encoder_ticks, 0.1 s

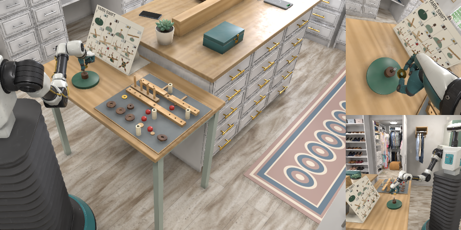R joints 31 1 78 -7 -72 13, 608 -261 910, 0 0 -100, 97 -22 0, 15, tips 17 25 107, 18 67 108, 6 45 64, -10 42 57, -22 41 52. Torso joints 407. Base. Camera -1048 -633 2088, 73 -6 -69, -6 -100 2
2405,2058,2933,1964,1225,2190,15,17,25,107,18,67,108,6,45,64,-10,42,57,-22,41,52,407,0,0,2048

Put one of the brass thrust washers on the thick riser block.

2441,2039,2897,1936,1222,2209,0,17,28,105,17,63,106,6,45,64,-11,42,57,-21,41,53,407,0,0,2048
